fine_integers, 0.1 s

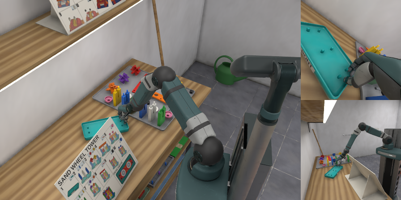R 535 -396 32, 1 -1 -100, 75 -66 1, 16, tips 16 33 124, 20 68 127, 5 59 125. Base. Camera 114 839 1332, 16 -73 -66, -97 -24 3
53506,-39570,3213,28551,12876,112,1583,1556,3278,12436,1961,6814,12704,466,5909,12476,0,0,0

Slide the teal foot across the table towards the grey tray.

49746,-38471,2999,28813,12545,-2,593,1505,3207,12438,1959,4588,11995,406,6075,12598,8,0,4
